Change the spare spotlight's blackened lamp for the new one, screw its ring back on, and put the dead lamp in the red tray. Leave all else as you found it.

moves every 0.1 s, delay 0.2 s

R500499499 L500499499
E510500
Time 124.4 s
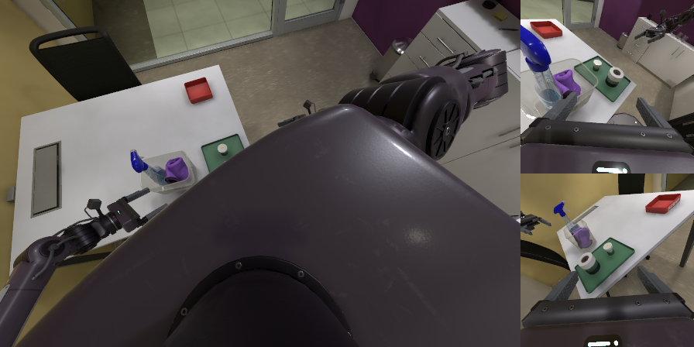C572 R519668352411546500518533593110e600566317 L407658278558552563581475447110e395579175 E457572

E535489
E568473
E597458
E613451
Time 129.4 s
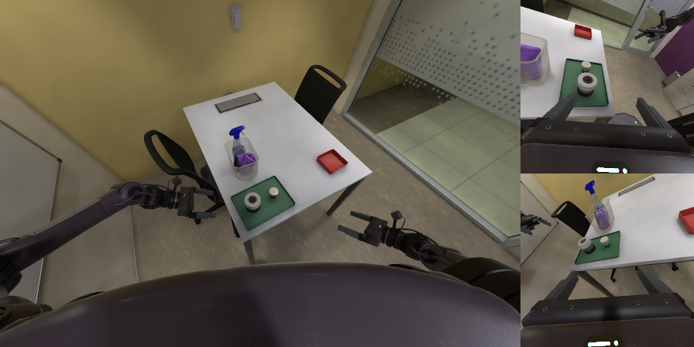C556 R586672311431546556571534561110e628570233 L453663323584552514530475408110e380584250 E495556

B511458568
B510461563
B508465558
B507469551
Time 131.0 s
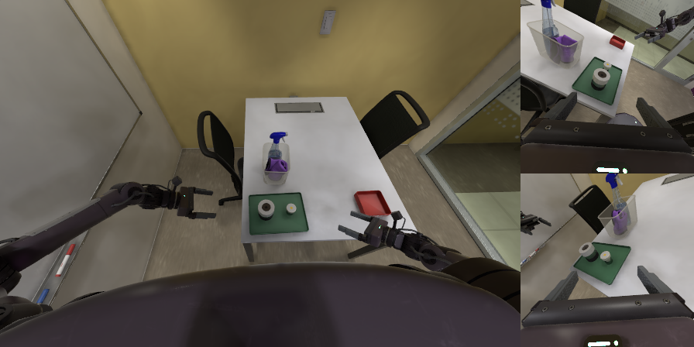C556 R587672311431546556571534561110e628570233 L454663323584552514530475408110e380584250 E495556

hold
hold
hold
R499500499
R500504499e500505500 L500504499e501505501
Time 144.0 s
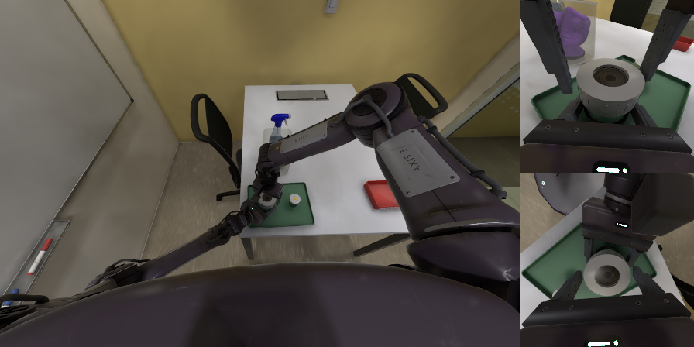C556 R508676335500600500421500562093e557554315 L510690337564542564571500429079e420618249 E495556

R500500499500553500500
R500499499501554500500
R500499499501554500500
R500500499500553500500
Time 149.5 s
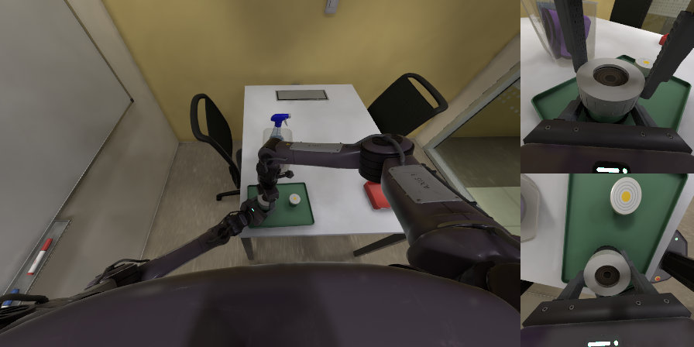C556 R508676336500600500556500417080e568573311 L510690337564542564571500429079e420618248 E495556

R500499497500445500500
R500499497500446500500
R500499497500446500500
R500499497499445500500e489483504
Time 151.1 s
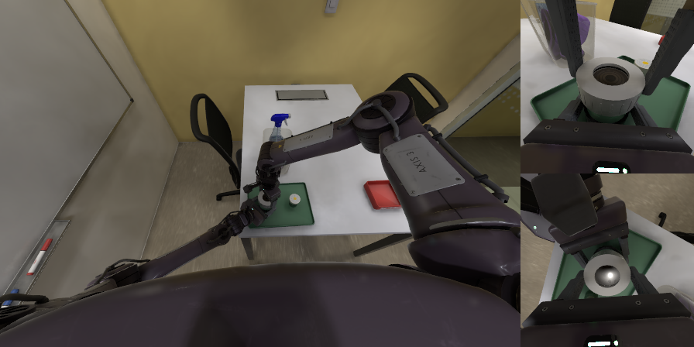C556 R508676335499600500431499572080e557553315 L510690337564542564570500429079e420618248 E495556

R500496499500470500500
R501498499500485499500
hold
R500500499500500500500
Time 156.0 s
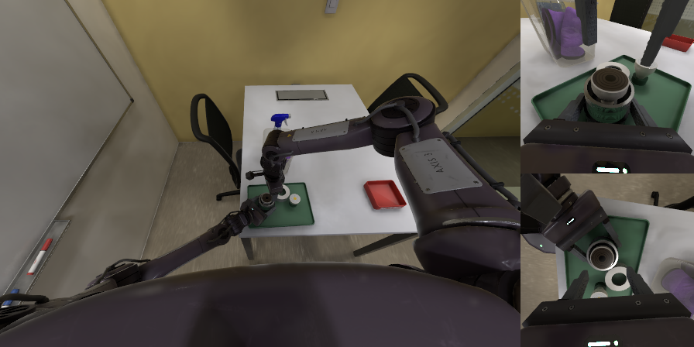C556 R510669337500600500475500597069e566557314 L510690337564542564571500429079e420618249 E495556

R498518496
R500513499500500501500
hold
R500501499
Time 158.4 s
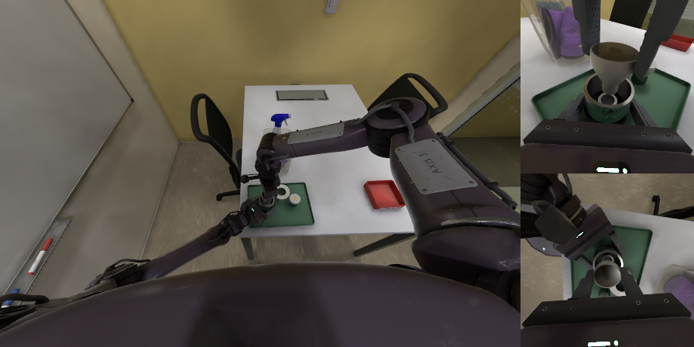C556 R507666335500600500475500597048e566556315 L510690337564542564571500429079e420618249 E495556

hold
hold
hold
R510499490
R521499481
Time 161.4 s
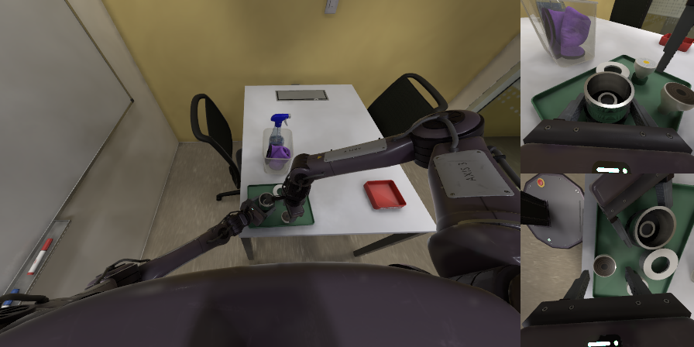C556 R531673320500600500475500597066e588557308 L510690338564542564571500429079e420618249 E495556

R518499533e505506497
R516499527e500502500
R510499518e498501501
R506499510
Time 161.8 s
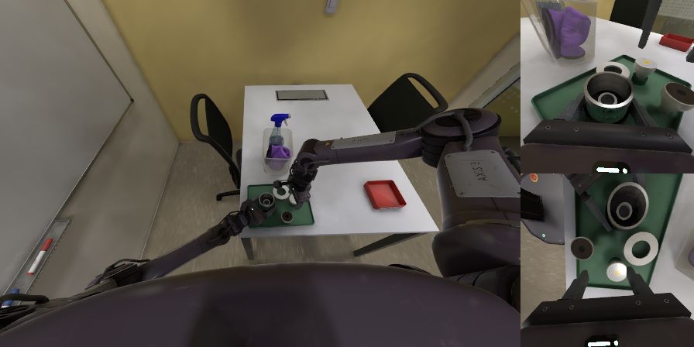C556 R538672334500600500475500597070e590557307 L509690337564542564571500429079e419618248 E495556

R503499504
hold
hold
hold
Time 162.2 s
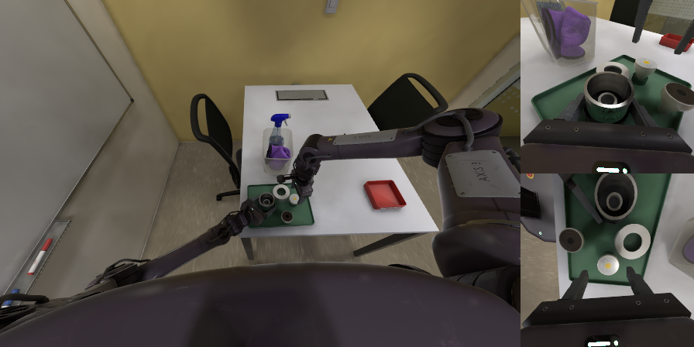C556 R540672337500600500475500597070e590557307 L510690337564542564571500429079e420618249 E495556

hold
hold
R499500499
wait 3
R500509499
R500518500
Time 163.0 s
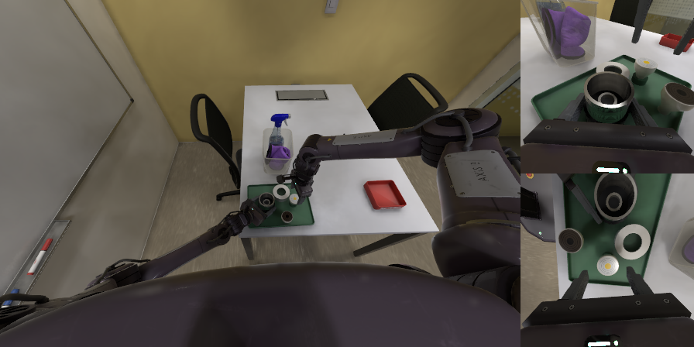C556 R540672337500600500475500597070e590557307 L510690337564542564571500429079e420618248 E495556

R500521499
R499519499
R499515499
R500509499
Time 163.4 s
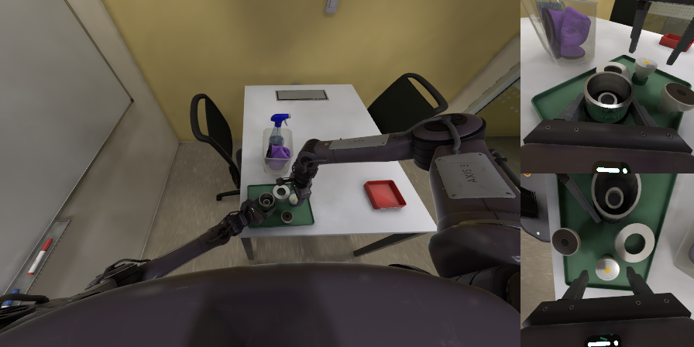C556 R540679338500600500475500597070e588561307 L510690337564542564571500429079e420618248 E495556

R500503499
hold
hold
R500499499500500500462
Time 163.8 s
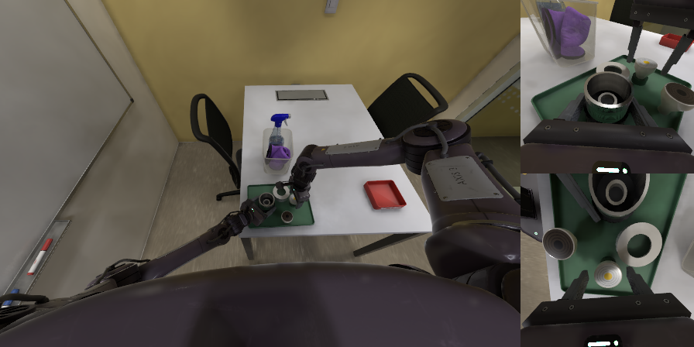C556 R540684337500600500475500597070e586564307 L510690337564542564571500429079e420618248 E495556

hold
hold
hold
hold
hold
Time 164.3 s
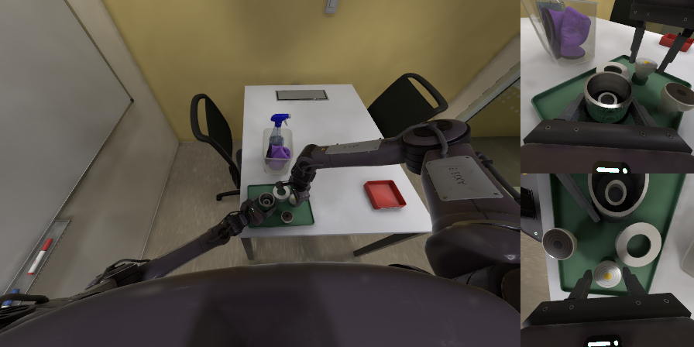C556 R540684338500600500475500597048e586564308 L510690337564542564571500429079e420618248 E495556

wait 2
R500486499
R499472499
R497464499
R494462498
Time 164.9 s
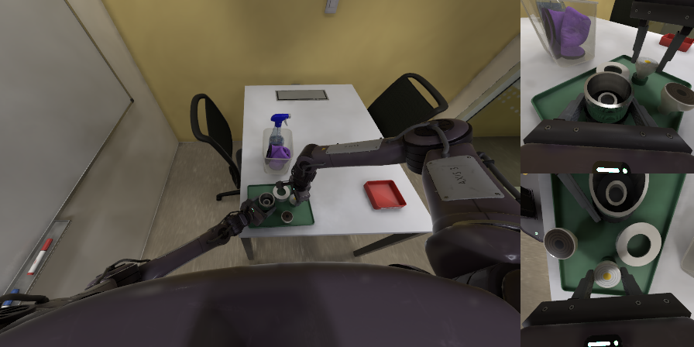C556 R540681337500600500475500597048e587562307 L510690337564542564571500429079e420618248 E495556

R487468498
R478477498
R467487497
R459493496
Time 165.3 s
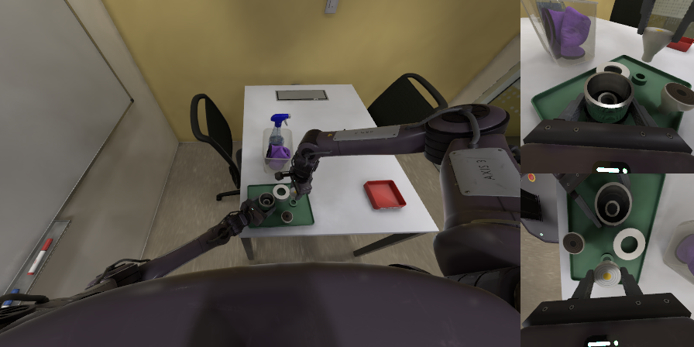C556 R535665337500600500475500597048e589554308 L510690338564542564571500429079e419618249 E495556

R456498495
R457499496
R464500496
R472502497
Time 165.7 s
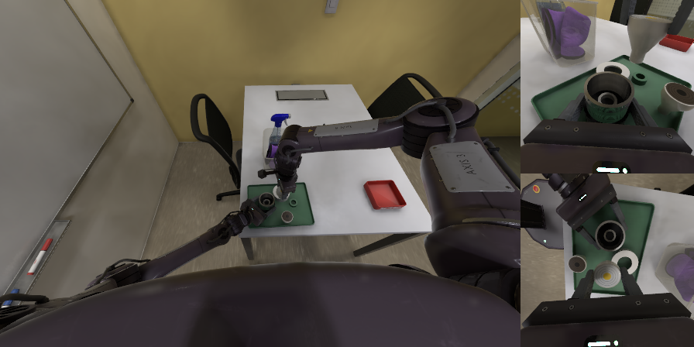C556 R518663336500600499475500597048e575556313 L510690337564542564571500429079e420618248 E495556

R483505497
R493506498
hold
hold
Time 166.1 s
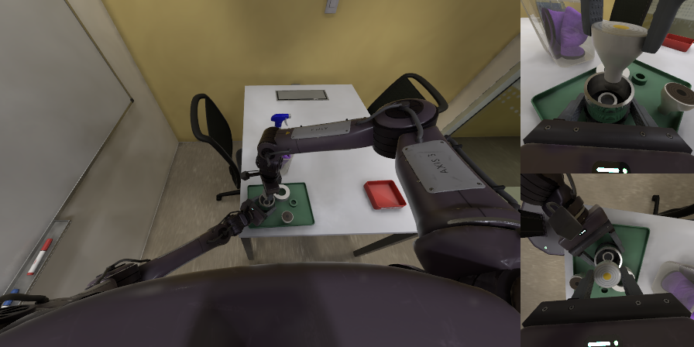C556 R507664335500600500475500597048e568558314 L510690337564542564571500429079e420618248 E495556

R500499499
hold
R500501499
R501509500
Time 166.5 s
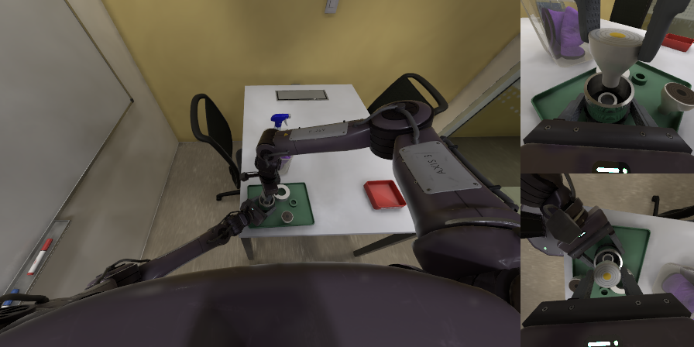C556 R507665335500600500475500597048e568558314 L510690337564542564571500429079e420618248 E495556

R501516501499500500500
R501517501
R500514500
R500512498
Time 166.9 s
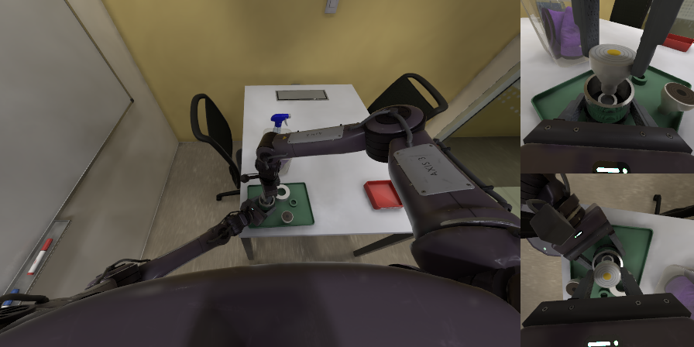C556 R507671336500600499475501597048e566562314 L510690337564542564571500429079e420618248 E495556

R500511499
R500511499
R500510499
R500510499
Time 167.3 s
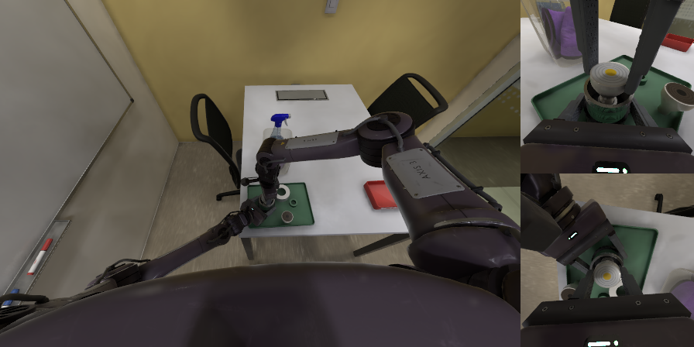C556 R507677336500600499475501597048e564565313 L510690337564542564571500429079e420618249 E495556

R500511499
R500513499
R500514500
R500509499
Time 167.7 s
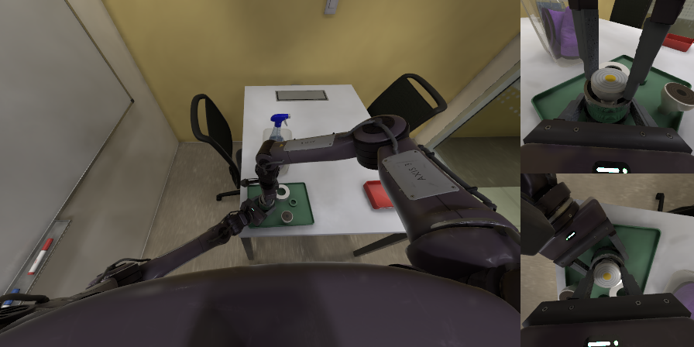C556 R507678337500600498475502597048e563566314 L509690339564542564571500429079e420618250 E495556

R500503499
R500500499
R500498499
R500497499
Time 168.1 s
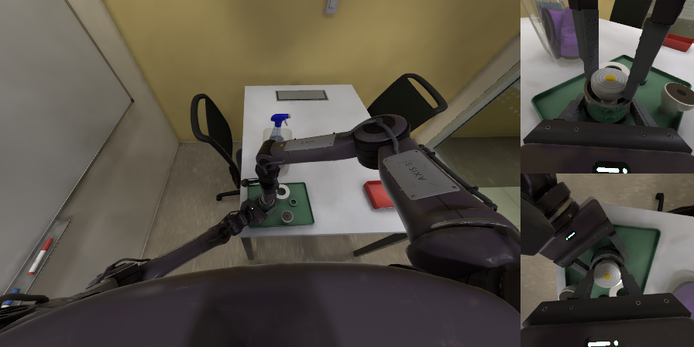C556 R507677336500600498475502597048e564566313 L510690338564542564571500429079e420618249 E495556

hold
hold
hold
R500498499500500500522
hold
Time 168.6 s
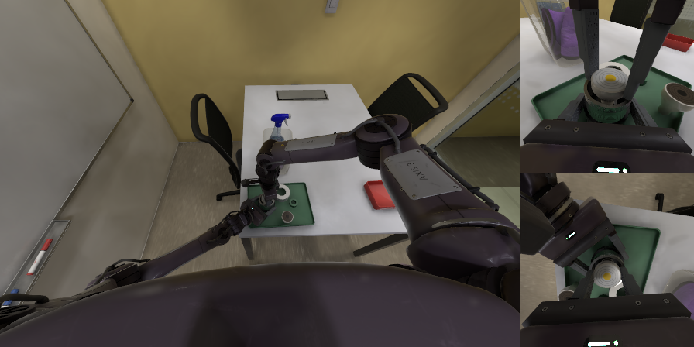C556 R507677335500600499475501597048e564565313 L510690337564542564571500429079e420618248 E495556

hold
hold
hold
hold
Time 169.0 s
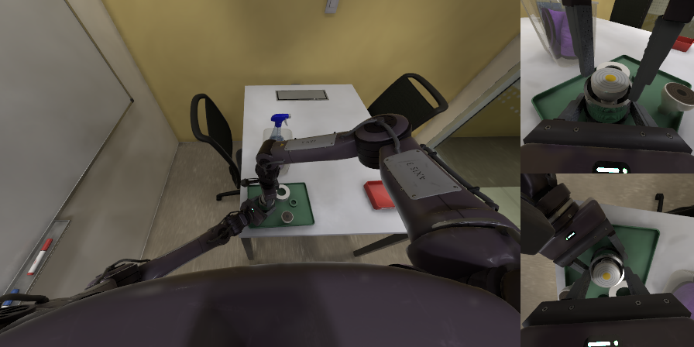C556 R507677336500600499475501597069e564565313 L510690337564542564571500429079e420618248 E495556

R501493499500499500500
R502483500500498500500
R505478503500494500506
R511482507500487500500
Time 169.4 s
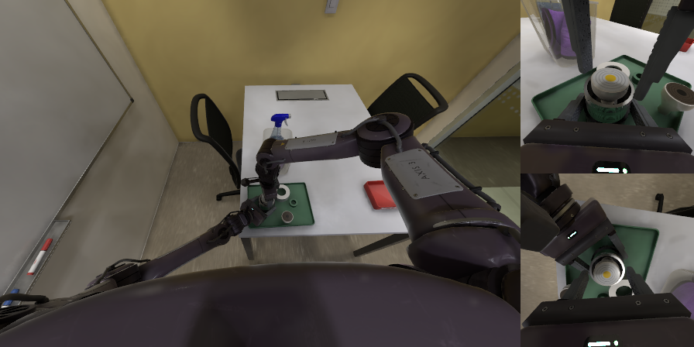C556 R508674336500600499474501596070e565563313 L510690337564542564571500429079e420618248 E495556

R518488512500480500514
R522494516501475501500
R523498518501473501508
R523500517501473500500
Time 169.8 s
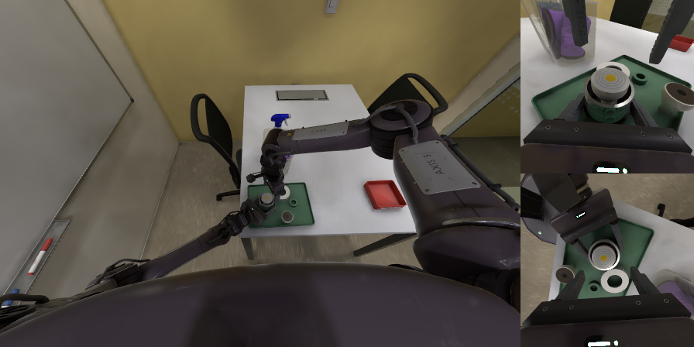C556 R514668341500600499448501585084e570557314 L510690337564542564571500429079e420618248 E495556

R521504515501475500504
R518509513500479500500
R512515508500485500500
R507521504501492500500
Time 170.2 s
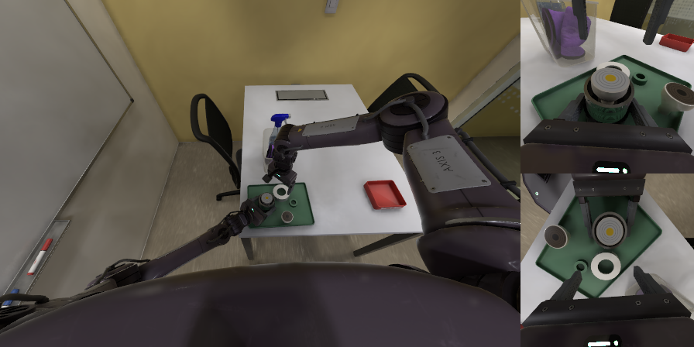C556 R523670348500600500420500560096e571554314 L510690337564542564571500429079e420618248 E495556

R503520501500496500500
R501513500
R500507499
hold
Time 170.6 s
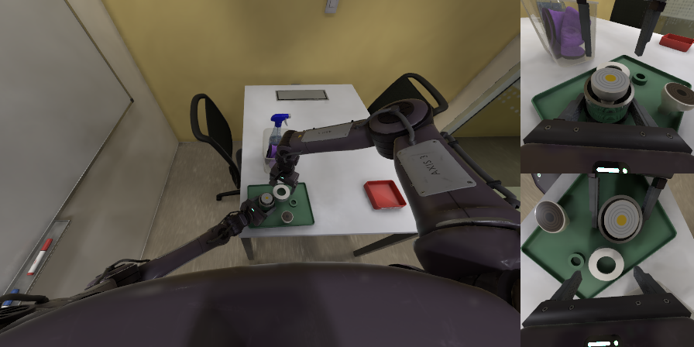C556 R525678350500600499415500553096e568559314 L510690337564542564571500429079e420618248 E495556

hold
hold
R502509498e492504501
R503519498
R501522498
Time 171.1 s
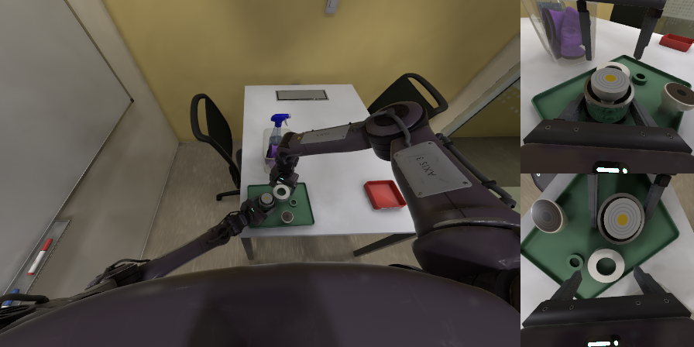C556 R525680350500600500416500554096e567560314 L510690337564542564571500429079e420618248 E495556

R501519498
R500514498501500500500
R501508499
R500504499
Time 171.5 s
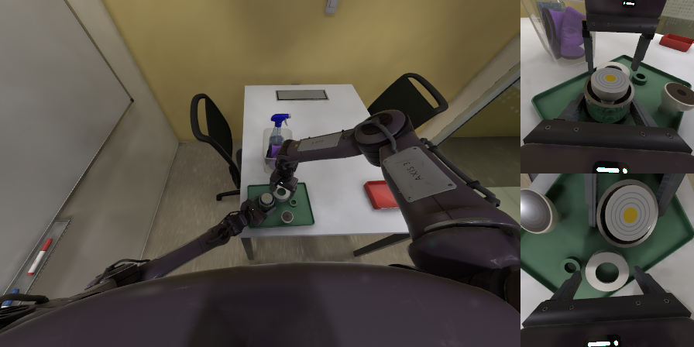C556 R526689349500600499416500554096e564565313 L510690337564542564571500429079e420618248 E495556

hold
R500499499
R500499499500500500469
hold
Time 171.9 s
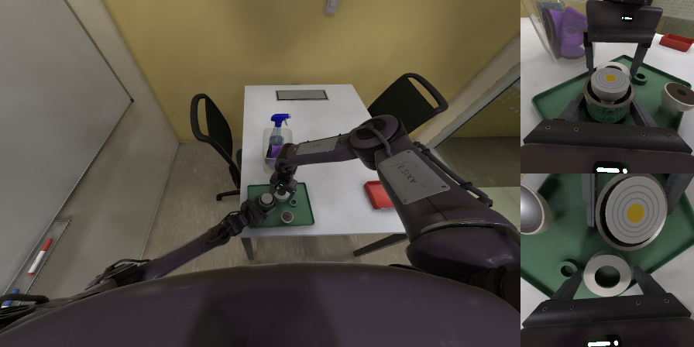C556 R526691350500600500416500554096e563566313 L510690337564542564571500429079e420618248 E495556

hold
hold
hold
hold
hold
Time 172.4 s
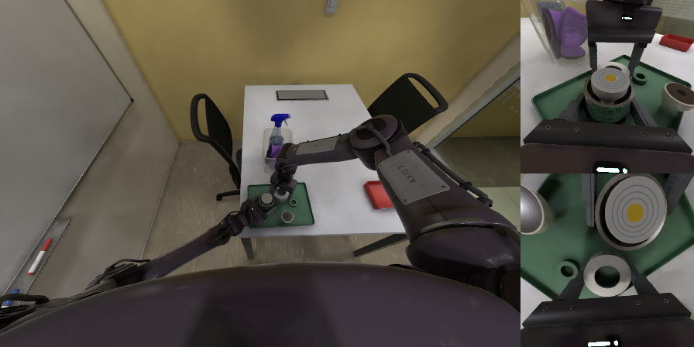C556 R526691350500600500416500554080e563566313 L510690337564542564571500429079e420618248 E495556

hold
R501485499
R501471499
R501461499
R500457498e509470503
R497461497500499500500e505471502
